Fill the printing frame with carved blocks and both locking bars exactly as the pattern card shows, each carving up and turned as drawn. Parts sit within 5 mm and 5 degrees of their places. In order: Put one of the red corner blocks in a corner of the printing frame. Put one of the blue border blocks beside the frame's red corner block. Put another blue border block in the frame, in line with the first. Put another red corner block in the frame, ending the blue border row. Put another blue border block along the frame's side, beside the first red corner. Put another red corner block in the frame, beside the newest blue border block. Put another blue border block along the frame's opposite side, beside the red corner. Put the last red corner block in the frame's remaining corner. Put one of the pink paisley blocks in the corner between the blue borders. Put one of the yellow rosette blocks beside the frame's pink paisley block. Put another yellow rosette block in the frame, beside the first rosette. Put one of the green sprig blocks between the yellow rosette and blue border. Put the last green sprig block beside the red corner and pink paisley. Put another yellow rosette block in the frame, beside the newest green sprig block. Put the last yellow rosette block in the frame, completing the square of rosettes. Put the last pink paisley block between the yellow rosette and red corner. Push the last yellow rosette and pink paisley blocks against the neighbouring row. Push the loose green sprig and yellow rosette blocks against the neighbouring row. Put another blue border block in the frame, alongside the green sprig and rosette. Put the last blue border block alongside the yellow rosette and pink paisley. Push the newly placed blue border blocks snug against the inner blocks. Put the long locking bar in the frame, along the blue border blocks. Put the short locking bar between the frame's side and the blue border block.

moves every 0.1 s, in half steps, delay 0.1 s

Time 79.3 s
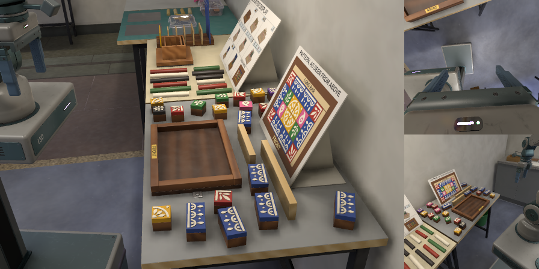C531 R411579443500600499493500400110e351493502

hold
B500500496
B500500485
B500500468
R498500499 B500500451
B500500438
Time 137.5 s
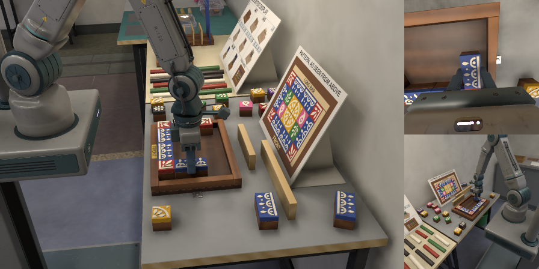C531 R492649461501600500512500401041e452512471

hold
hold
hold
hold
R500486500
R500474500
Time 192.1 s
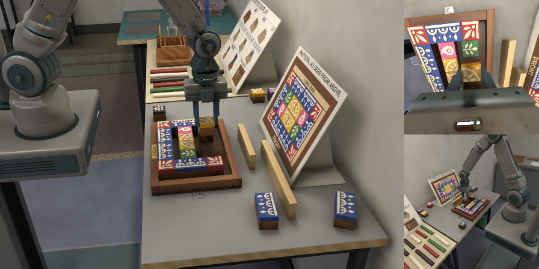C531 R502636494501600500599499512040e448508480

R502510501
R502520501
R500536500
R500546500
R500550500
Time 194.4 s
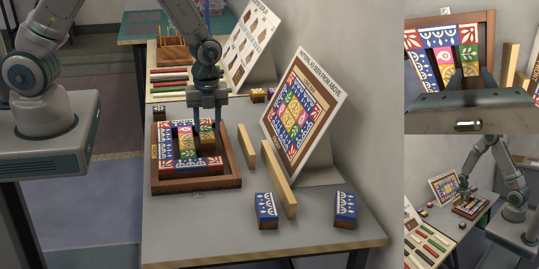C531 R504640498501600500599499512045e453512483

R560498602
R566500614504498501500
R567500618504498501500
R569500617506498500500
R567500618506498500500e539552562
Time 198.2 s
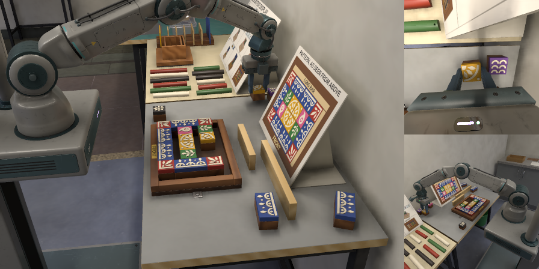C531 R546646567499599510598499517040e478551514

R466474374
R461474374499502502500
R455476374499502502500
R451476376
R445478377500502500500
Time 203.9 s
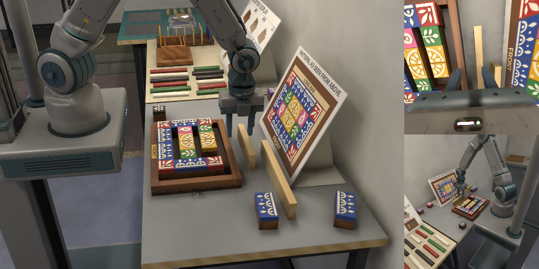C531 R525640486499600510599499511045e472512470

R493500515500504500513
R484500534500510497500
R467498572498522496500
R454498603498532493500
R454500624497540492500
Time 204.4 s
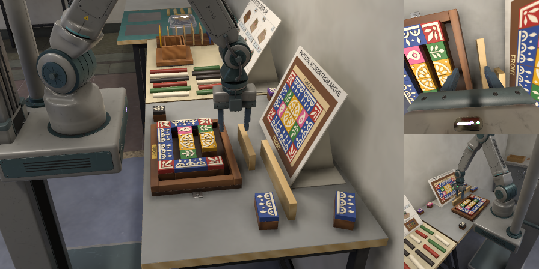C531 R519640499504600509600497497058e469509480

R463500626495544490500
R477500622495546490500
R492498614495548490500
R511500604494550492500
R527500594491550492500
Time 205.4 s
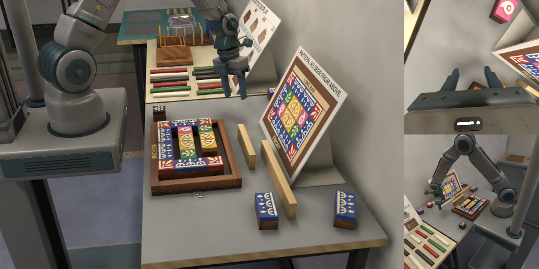C531 R531640546516598486563479426058e465519531

R629502521490548497500
R637506509490544497500
R632508503491538498500
R600506497494528498500
R565504495497516497500
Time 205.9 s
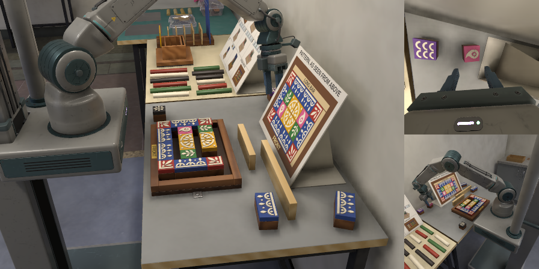C531 R562641548510596473533471410058e483544538

R530500496
R510500498
R502500501500500500500
hold
hold
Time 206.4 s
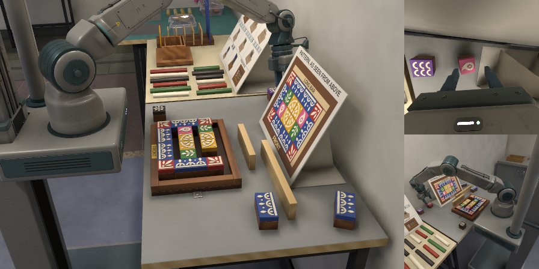C531 R566641548509596472530470409058e486548538

R501518498
R501538498501500498500
R501550498
R500544500
R500528500
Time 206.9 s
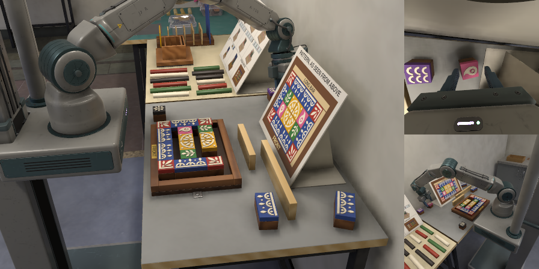C531 R566649548510596472530471409058e488552538

R500514500500498500500
hold
hold
hold
R499500502500500500460
R500500500500500500460
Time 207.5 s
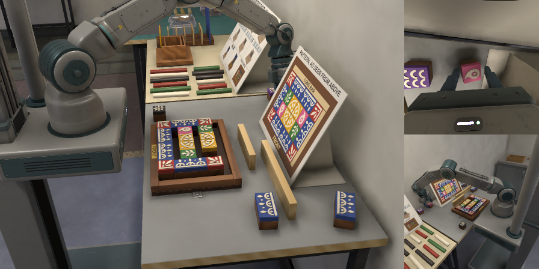C531 R567651548510596472531471410054e488553539

R500500500500500500460
R500500500500500500490
R500500500500500500490
R500500500500500500490
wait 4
R498488499
R492478501500502500500
R467468501500510500500
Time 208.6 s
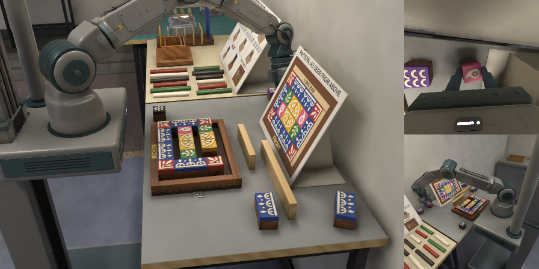C531 R566650548510596472531471409044e487551538

R435468502503520500500
R397468501506534500500
R369470496509544502500
R357472488509550502500
R362474479509552502500
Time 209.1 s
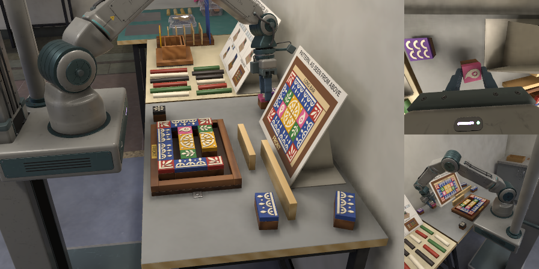C531 R544642548503597476506475403043e472531539

R373474470509554502500
R384474461509554502500
R398476450508554499500
R410480442507554498500
R424484432508554497500
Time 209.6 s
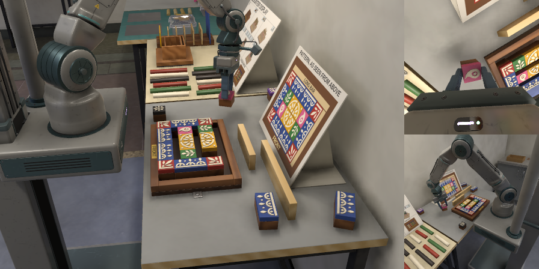C531 R514636539494599484461484409043e457514531

R436488421508554497500e464458456
R451492410507554495500e474464454
R461496404505554494500
R476500393505554494500
R488504382505554494500
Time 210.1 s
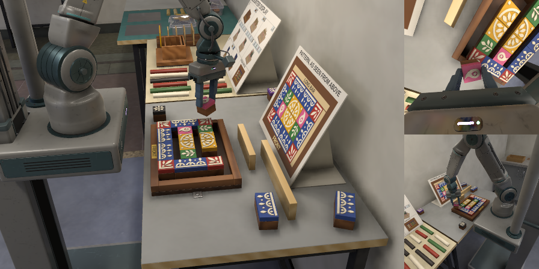C531 R500634517494600494423492437043e451505518

R500504371504552493500
R511504364504552493500
R520504367502548491500
R525504376501542493500
R521502410500530494500
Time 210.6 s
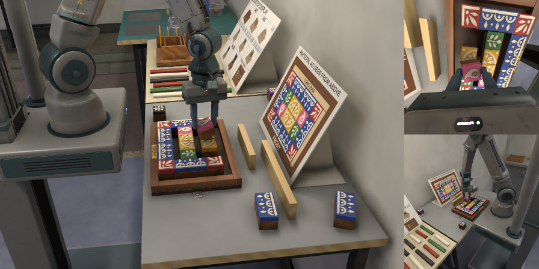C531 R502635483499600500403499477043e459504504

R514500446500518497500
R508500478
R504500493
hold
hold
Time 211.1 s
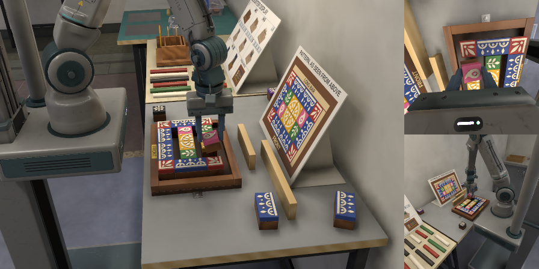C531 R505636473501600500401501488043e462505501

R500502500498500527500
R498504499495500549500
R501508498495500540500
R498514499498500517500
R496528499500500503500
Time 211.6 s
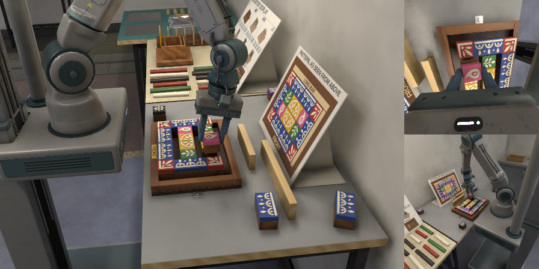C531 R505637473478597497403478488043e472513508

R500546500
R500550500
R500542500
R499526502
R500514503
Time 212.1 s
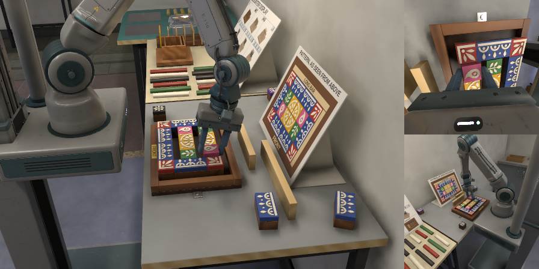C531 R504647473477597498403477488043e479519508

hold
R500502500500500500514
hold
R500502500500500500488
hold
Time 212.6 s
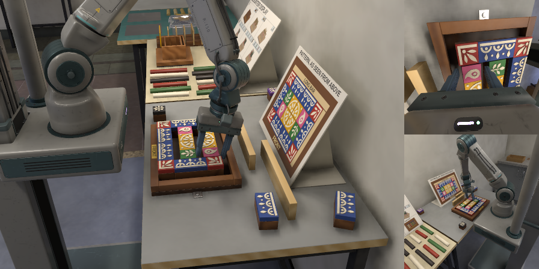C531 R504649473477597497403477488057e479519508

hold
hold
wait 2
R500486500
R500474500
R500462500500498500500
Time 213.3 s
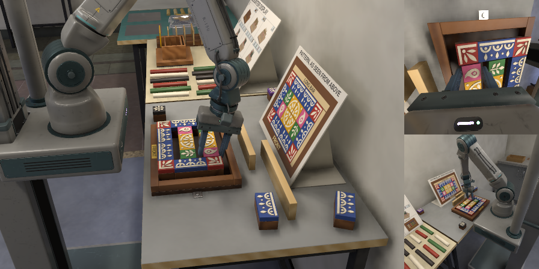C531 R504646473477597497403477488046e478518508

R500460500501492498500
R506470502501476496500e472478505
R507484504501456493485
R513496509502434491500
R518500510505416488500
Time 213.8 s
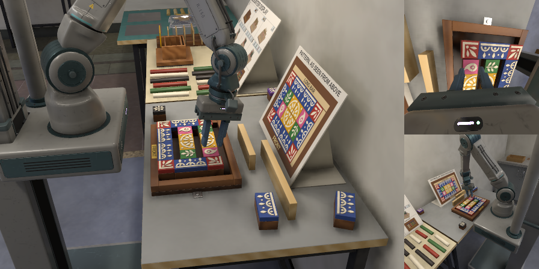C531 R506640474483598493410482460031e471512508

R519500508508408488500
R519500511509404489500
R520502514512404492500
R518504516514404493500
R517506514512412495500
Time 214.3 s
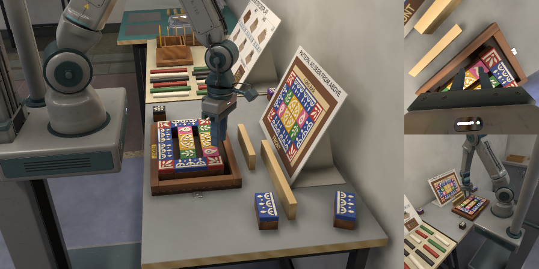C531 R511640478498600494469494405031e467508497

R512508513511424496500
R509508511508446499500
R506506505506466500500
hold
R499502502
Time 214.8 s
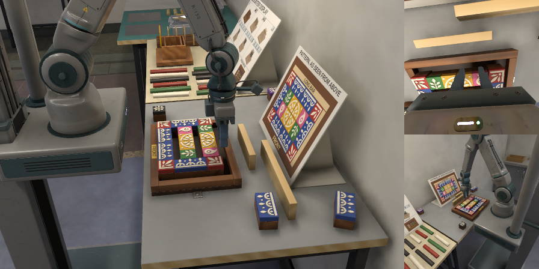C531 R513642480501600500512500401031e468508489

R499500502500500500500
R500500500
R501502498
R500514500
R500524500
R500530500
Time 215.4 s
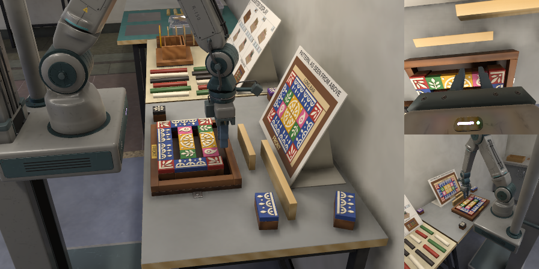C531 R513644480501600500512500401031e470509489

R497528500
R493520499
R486508498
R476502498
R466500497
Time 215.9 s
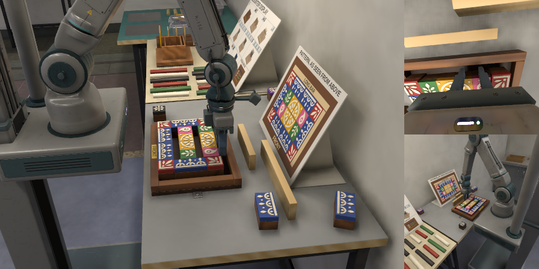C531 R511649479501600500512500401031e473511488

R461500496
R464500496
R473500498
hold
R516500500
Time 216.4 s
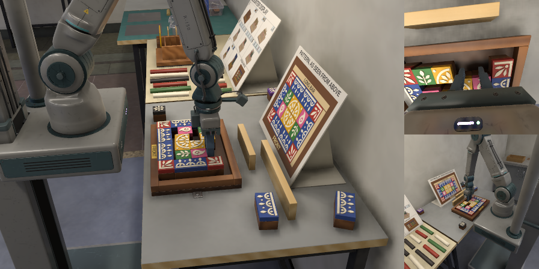C531 R503649479501600500512500401031e470509487

R540500505
R552500516
R546500529
R528500550
R511500570
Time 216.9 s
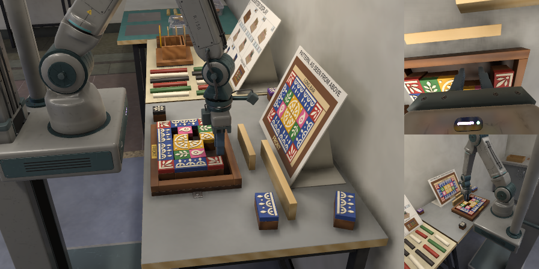C531 R513649483501600500512500401031e473511492

R496500581
R486500578
R479500553
R475500526
R469500508
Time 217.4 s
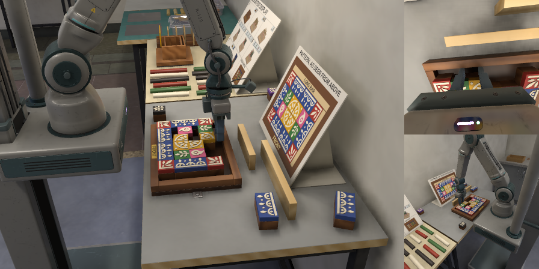C531 R510649500501600499512499401031e471511501

R465498501
R461498496
R463500494
R474500496
R486500498
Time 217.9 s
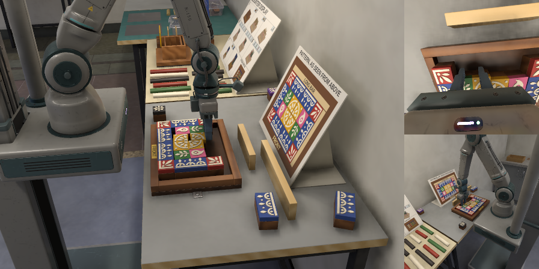C531 R501649500501600500512500401031e468508500

hold
R500498500
R503498500
hold
hold
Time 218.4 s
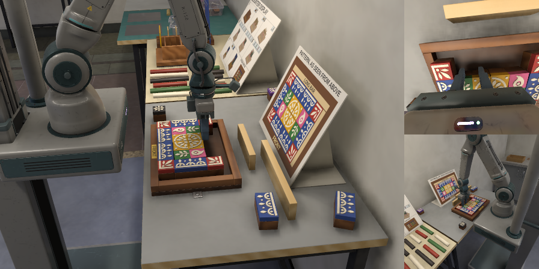C531 R501649500501600500512500401031e467508500

hold
R500488500
R500474500
R501462498
R505460491500496500500
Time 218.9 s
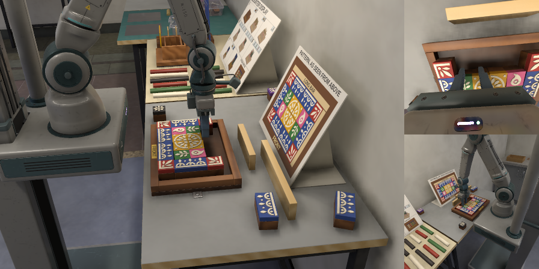C531 R501644499501600500512500401031e463506500

R518470470500490500500
R531484448500482500522
R551496422500474500500
R564500407500466500500e538518453
R573500399500462500500e543524447
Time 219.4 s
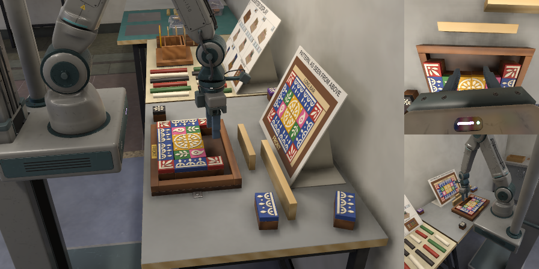C531 R510640485501600500530500404053e465506491

R576500399500462500500
R579500402500462500500
R582500404500462500500
R585500407498462499500
R587500411498462499500
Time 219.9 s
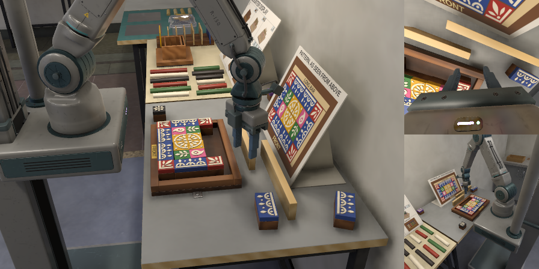C531 R531640460500600500560500420053e476514476

R590500414498462499500
R593500416500462500500
R597500420500462500500
R599500421498462499500
R601502426500462497500
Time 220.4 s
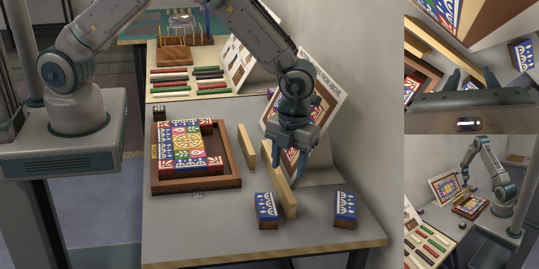C531 R555640439500600500583500445053e487529461

R602504430500462497500
R597508436498466499500
R588508446498470499500
R564506462501478498500
R539504479501486498500
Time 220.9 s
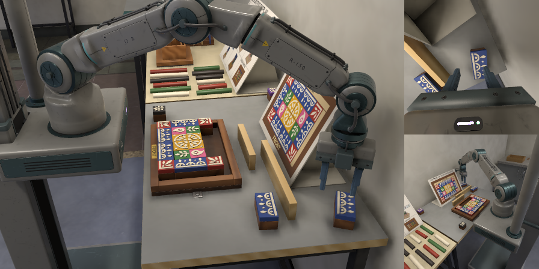C531 R577641424500600500595500470053e498554452

R518502492
hold
hold
hold
R499518502
